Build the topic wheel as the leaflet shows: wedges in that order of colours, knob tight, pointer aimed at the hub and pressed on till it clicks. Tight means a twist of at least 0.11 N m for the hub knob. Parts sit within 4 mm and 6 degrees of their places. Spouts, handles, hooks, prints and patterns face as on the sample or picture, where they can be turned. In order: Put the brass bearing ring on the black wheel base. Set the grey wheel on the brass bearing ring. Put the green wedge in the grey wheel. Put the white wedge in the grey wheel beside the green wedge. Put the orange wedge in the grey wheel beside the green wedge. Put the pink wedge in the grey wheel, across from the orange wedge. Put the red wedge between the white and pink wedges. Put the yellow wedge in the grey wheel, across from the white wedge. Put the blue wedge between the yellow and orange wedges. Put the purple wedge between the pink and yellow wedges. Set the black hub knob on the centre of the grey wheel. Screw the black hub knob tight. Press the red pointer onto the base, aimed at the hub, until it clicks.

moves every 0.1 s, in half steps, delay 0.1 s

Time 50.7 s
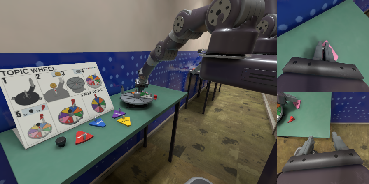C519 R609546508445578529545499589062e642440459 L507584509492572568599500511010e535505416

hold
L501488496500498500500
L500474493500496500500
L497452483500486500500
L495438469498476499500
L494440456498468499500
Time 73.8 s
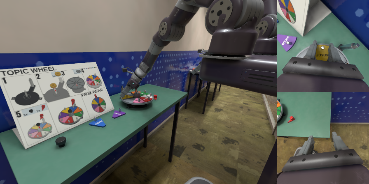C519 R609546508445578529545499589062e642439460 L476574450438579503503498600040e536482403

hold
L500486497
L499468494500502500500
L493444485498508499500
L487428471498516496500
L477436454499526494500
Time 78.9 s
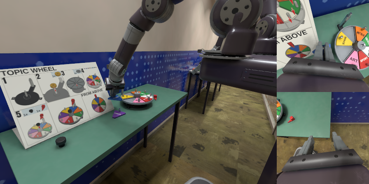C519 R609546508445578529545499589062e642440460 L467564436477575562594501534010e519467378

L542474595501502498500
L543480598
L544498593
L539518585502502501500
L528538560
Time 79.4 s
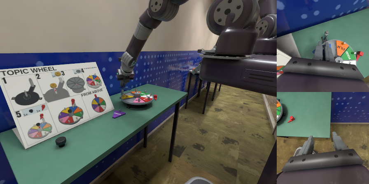C519 R609546508445578529545499589062e642439460 L479560462478575562594500533010e525468393

L515550533500502500500
L506544512
L500530500
L499516494
hold
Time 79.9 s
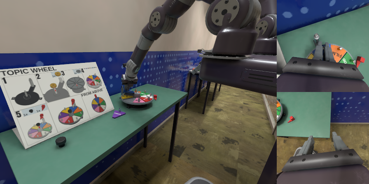C519 R609546508445578529545499589062e642440460 L482569470479575563595500532010e525477396

L500502497
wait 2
L501502498
L501506498503498500500
L501510498
L501512498
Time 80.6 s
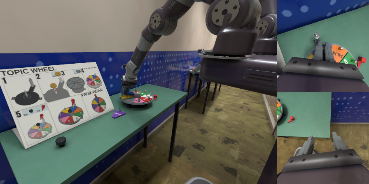C519 R609546508445578529545499589062e642440460 L482571469478575563594500533010e525479396

L502514497
L502516497
L500510497
L498504499500500500530
hold
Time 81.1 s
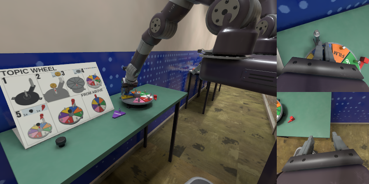C519 R609546508445578529545499589062e642440460 L482573469478574563594500533010e525481396

hold
hold
L501500498
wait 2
L501488496500502500500
L500476490500504500500
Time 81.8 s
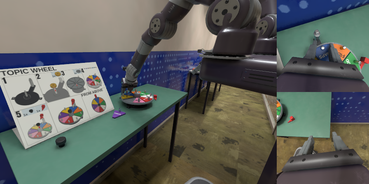C519 R609546508445578529545499589062e642440460 L482573469478575563594500533040e525480396

L497464470500512500500
L495462449500522500500
L493476431500530500500
L493492418500536500500
L492506415500536500500
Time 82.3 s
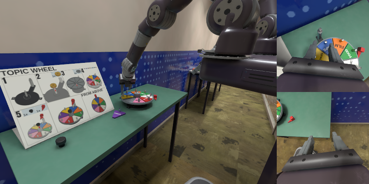C519 R609546508444578529545499589062e642440460 L481565457489574566599501515040e519470387

L491512414498536499500e461504455
L492518413498538499500
L492520413500538500500
L492524413500536500500
L492526415498534499500
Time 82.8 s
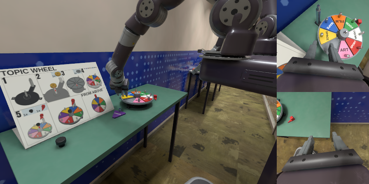C519 R609546508445578529545499589062e642440460 L479569436510575566599501485040e511472377

L494528426498530499500
L497528443500524500500
L497524463500516500500
L497518483
L501512496
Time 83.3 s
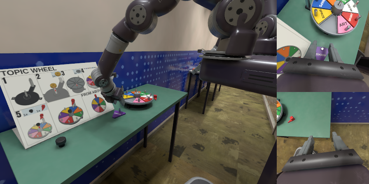C519 R609546508445578529545499589062e642440460 L477576418526575561592501461040e503480369

L501506498499500502500
hold
hold
hold
L502518501
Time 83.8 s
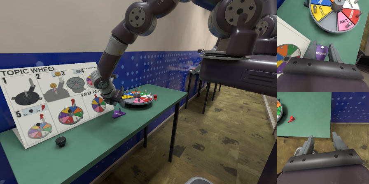C519 R609546508445578529545499589062e642440460 L477577418525575561592501460040e503480369

L505534504
L506536505
L504530505500500500460
L502518501
L501508498
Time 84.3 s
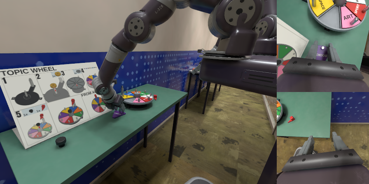C519 R609546508445578529545499589062e642440460 L478584419526575560592500460010e503487370

hold
L501504498
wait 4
L500490500499498502500
L502476501497496500500
L499460504496486502500
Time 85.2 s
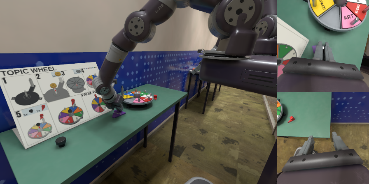C519 R609546508445578529545499589062e642440460 L477582420524576560592501462009e503484370

L501454506493476503500
L501460506492468501500
L501470508492466501500
L500476507492464501500
L500482507490464500500
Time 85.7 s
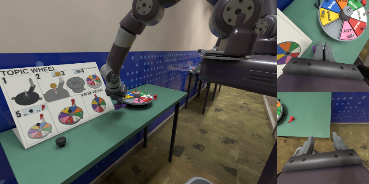C519 R609546508445578529545499589062e642440460 L477572422505581559600501490009e510469372

L503486507490466500500
L503488507490466500500
L501490506491464499500
L501490506491464499500
L501492506493464500500
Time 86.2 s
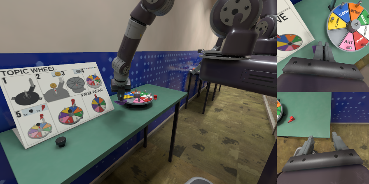C519 R609546508445578529545499589062e642440460 L477568424487586550597500524009e518462376

L503492507494464498500
L504494505495464496500
L503494507494464498500
L503496507494464498500
L504496505497464498500
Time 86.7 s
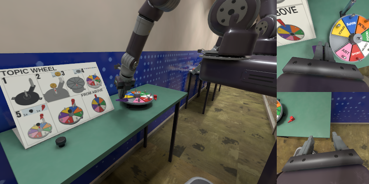C519 R609546508445578529545499589062e642440460 L478567426474588539583500556009e523458380

L504496505498464499500
L504496505498464499500
L504498505498462499500
L504498505498462499500
L504498505498464499500
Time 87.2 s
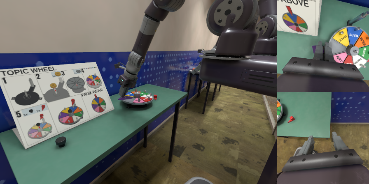C519 R609546508445578529545499589062e642440460 L479566428464589526558499581009e528458385

L504498505500464500500
L505500504499464502500
L504498505500464503500
L504498505500464503500
L505498504500464503500
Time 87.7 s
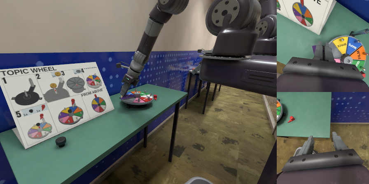C519 R609546508445578529545499589062e642440460 L480565429457589514530499595009e531459388

L505500504501464506500
L504500505501464506500
L505498504501464506500
L505500504501464506500
L505500504500464507500
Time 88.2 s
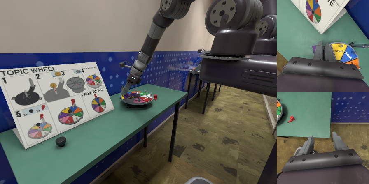C519 R609546508445578529545499589062e642440460 L481564431451587497492499600009e535463394

L505500504499464509500
L505500504497464508500
L506502502497464508500
L506502502497464508500
L506502502497464508500
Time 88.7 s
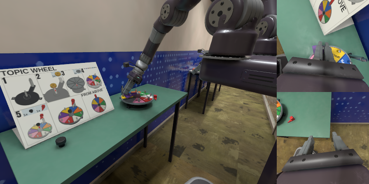C519 R609546508445578529545499589062e642440460 L483565432449583477458499591009e536469402

L508502503496466509500
L508504503496466509500
L506506502494464508500
L506510502494466508500
L507514500495472506500
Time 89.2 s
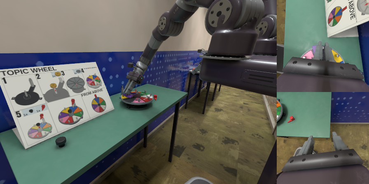C519 R609546508445578529545499589062e642440460 L484566433454578457431499572009e535480409

L507514500495478504500
L506516499496486502500
L501518498499492502500
L500512497
L501504498
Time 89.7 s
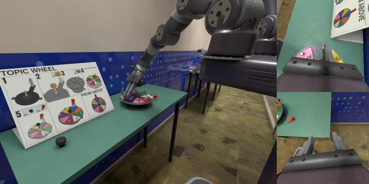C519 R609546508445578529545499589062e642440460 L485570433459575449422499563009e534487412

L501502498
hold
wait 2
L501508498
L501514498
L501518498
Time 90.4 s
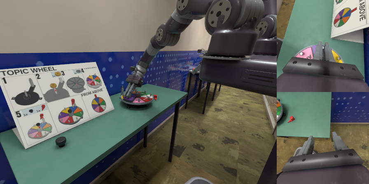C519 R609546508445578529545499589062e642440460 L485571433459575449422500563009e534489412

L501518498
hold
L501504498502500501531
hold
hold
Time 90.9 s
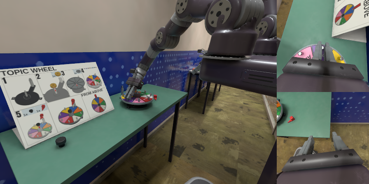C519 R609546508445578529545499589062e642440460 L486574433458576450422499563040e534491412

hold
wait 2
L500486497
L500472493500502500500
L502460470501506498500
L506454440502510497518
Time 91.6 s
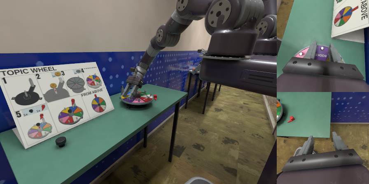C519 R609546508445578529545499589062e642440460 L486570432457576450423499564040e534483410

L509464413504514495500
L511482397504516495500
L511494392504518495500
Re501500498 L510498391504518495500e505438435
L508502387505518494500
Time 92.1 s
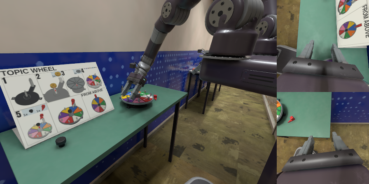C519 R609546508444578529545499589062e642440460 L488563408453579460434498575058e537462392

L507504389503520492500
L504508389503522492500
L501506390504522491500
L499508393505524489500
L491508393505526489500
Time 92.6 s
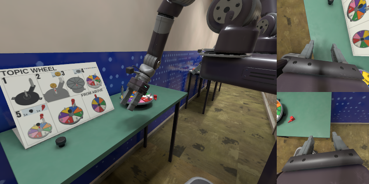C519 R609546508444578529545499589062e642440460 L488564378453584474450499587058e534451374

L485508395505526486500
L477508399506528485500
L465510408506530482500e467492417
L456510421504532481500e463500429
L448508435504530478500
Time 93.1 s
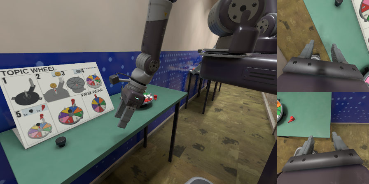C519 R609546508444578529545499589062e642440460 L482566351462592491476499597058e526449352

L443508446502528477500
L438508460501528478500
L432508471499528477500
Re501500498 L430510481499528477500e392502479
L426510486499528477500
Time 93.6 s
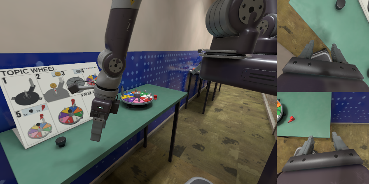C519 R609545508444578529545499589062e642440460 L468568340480598500500500600058e506448343

L432506488497524480500
L447504491495518484500
L462502495497512488500
L475500497497508493500
L488500499
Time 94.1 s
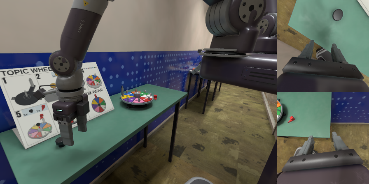C519 R609546508445578529545499589062e642440459 L452570337499600500521500598058e493457341

L497500500500502500500
L500500500
hold
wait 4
L502502501
hold
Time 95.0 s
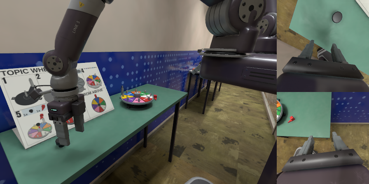C519 R609545508445578529545499589062e642440459 L450569337500600500523500597058e492458342

hold
hold
L501500498 B504500501
B515504502
B529509504
B541513505
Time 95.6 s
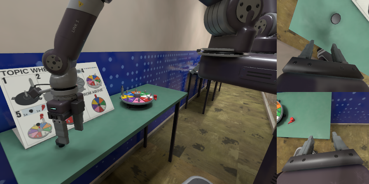C519 R604545512444578529544499590062e636440464 L447569340499600500522500598058e487457345

B546514505
B543514505
B532510504
R505500496500500500500 B516505502
hold
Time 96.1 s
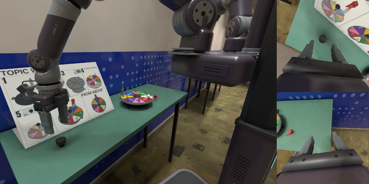C519 R584546525444579527543499590062e619440477 L430570351500600499521501598058e472457356

hold
hold
hold
hold
hold
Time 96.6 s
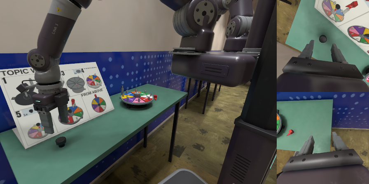C519 R585546525444578527543499590062e619440477 L430569350500600499521501598058e472458356

hold
L503510500
L502520501
L500532503
L502538501502502501500
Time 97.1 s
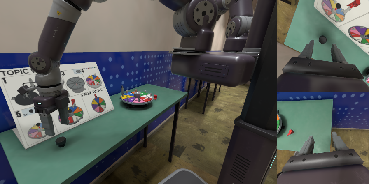C519 R585546525444578527543499590062e619440477 L431573351500600500521500598058e471461356

L503532500
L501520498
hold
L500502500
L502502501
hold
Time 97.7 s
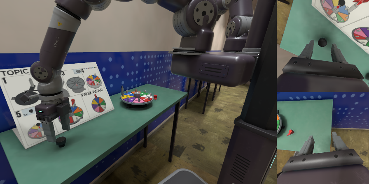C519 R585546525444578527543499590062e619440477 L431578350500600500522500598058e471465355

hold
hold
L501518498499498502500
L502534497497498500500
L504536498
L501530498500500500460
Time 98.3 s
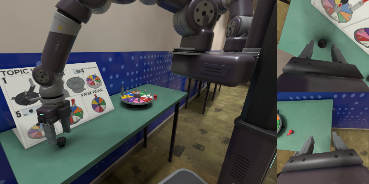C519 R585546525444578527543499590062e619440477 L431583350500600499521501598058e470469356

L501520498500500500460
L501510498500500500460
L503504500499500502490
L503504500500500500490
L502504501500500500490
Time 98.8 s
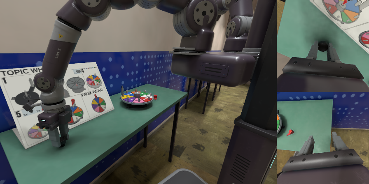C519 R586546525444578527543499590062e619440477 L431586350499600499521502598032e470471356

hold
hold
hold
L507496507502504501500
L515488521502508501500
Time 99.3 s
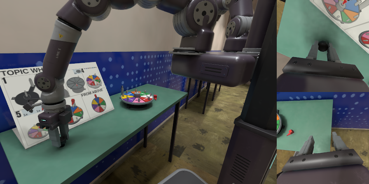C519 R586546525444578527543499590062e619440477 L431586350499600499521501598032e470471356

L529476541500514500500
L544472562501522498500
L554470576501528498500
L559472582501532498500
L561474586501532498500
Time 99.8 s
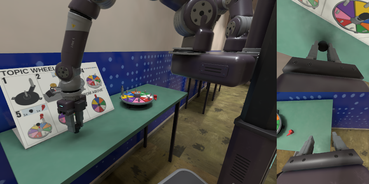C519 R585546525444578527543499590062e619440477 L443578368498600499542502591032e474459367

L559476585501532498500
L560474588501532498500
L561476586501532498500
L563476587501532498500
L559478585501532498500
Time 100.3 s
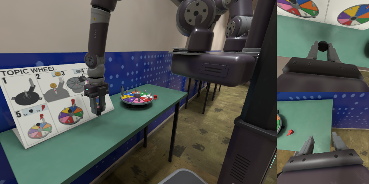C519 R586546525444578527543499590062e619440477 L459571392498600499567502574032e482449385

L560478588501532498500
L560478588501532498500
L561478586501532498500
L561480586501532498500
L560480588501532498500
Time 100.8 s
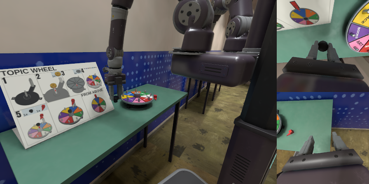C519 R586546525444578527543499590062e619440477 L475565416498600499586502551032e495443402

L561480589501534498500
L563482587501534498500
L561484589501532498500
L561488589501532498500
L559492585501532498500
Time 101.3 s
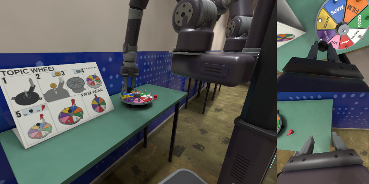C519 R586546525444578527543499590062e619440477 L492560440498600499598502522032e509440416

L550500574501528498500
L541508557501522498500
L524514535501512498500
L511516515
L503512502502502501500
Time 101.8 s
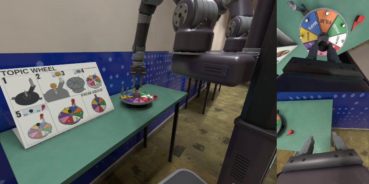C519 R586546525444578527543499590062e619440477 L501562453499600499600501506032e516444423

L501506498
hold
L500502500
hold
hold
hold
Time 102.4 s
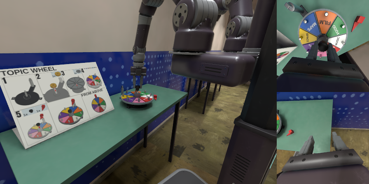C519 R586546525444578527543499590062e619440477 L501563453498600500600502505032e516445424

hold
hold
L500502497
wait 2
L500500497
hold
L500502497
L499504494500500497500
L499504494
L501506496500500500500
L500512497
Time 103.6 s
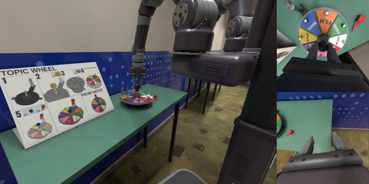C519 R586546525444578527543499590062e619440477 L501563453500600500600500505032e515445423

L501518498
L501516498
hold
hold
L500504497500546500500
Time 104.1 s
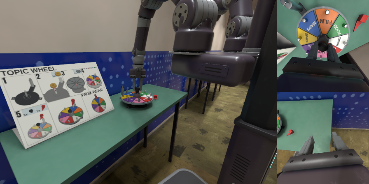C519 R586546525444578527543499590062e619440477 L501566452499600500600501505032e515447424

L500504497500590500500
L500504497498606499500
L500504497498610499500
L500504497498608499500
L500504497498608499500
